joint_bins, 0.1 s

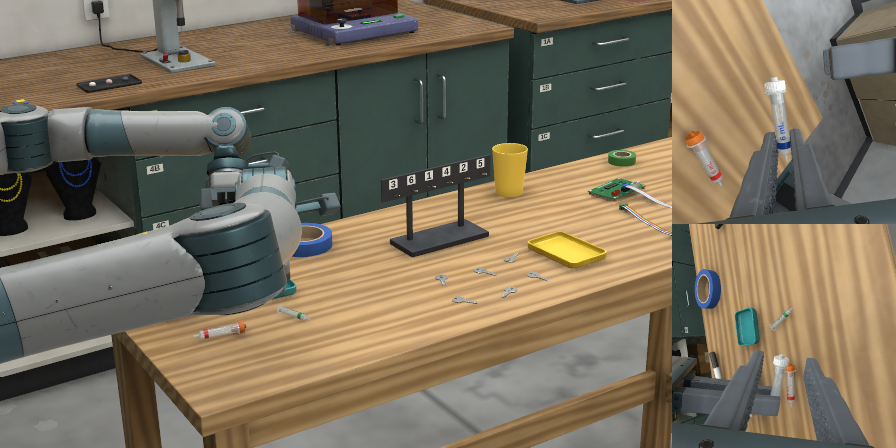R joints 102 26 -106 92 -81 37 -90, 726 37 153, 31 60 -73, -32 -66 -68, 44. L joints 88 30 -89 64 129 -85 5, 682 112 114, -31 -58 -75, -34 -67 66, 14. Torso joints 664. Camera 61 -1370 857, 45 81 -38, 87 -49 -4

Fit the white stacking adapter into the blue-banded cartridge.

133 132 131 127 135 142 116 87 134 129 118 142 119 140 149 0 128
